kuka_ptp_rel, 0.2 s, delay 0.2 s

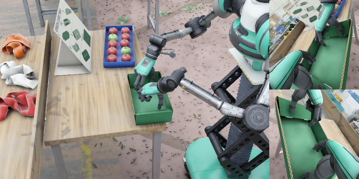R joints 31 31 -39 104 40 -69 3, 487 -82 33, -1 -2 -100, 78 63 -3, 75, tips 17 5 125, 24 94 126, 6 96 125, -10 40 66, -21 39 60. L joints 30 32 -35 106 46 -65 -5, 496 80 59, 6 -6 -100, -71 70 -8, 68, tips 13 -4 124, 24 -87 125, 7 -87 125, -10 -40 66, -21 -39 60. Torso joints 316. Base. Camera 729 1178 1003, -11 -78 -61, -99 16 -2

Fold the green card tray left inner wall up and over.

R: PTP_REL {A1 -1.51, A2 1.81, A3 1.76, A4 0.50, A5 -2.54, A6 2.58, A7 1.58}
R: GRIP(64.1)
R: SET_thumb({thumb_x 0.3, thumb_y 3.1, thumb_z 0.8})
R: SET_index({index_x 0.0, index_y 1.0, index_z 0.2})
R: SET_middle({middle_x 0.0, middle_y -3.7, middle_z 0.0})
L: PTP_REL {A1 -0.22, A2 -3.28, A3 -1.40, A4 -1.23, A5 -8.74, A6 1.72, A7 5.75}
L: GRIP(67.7)
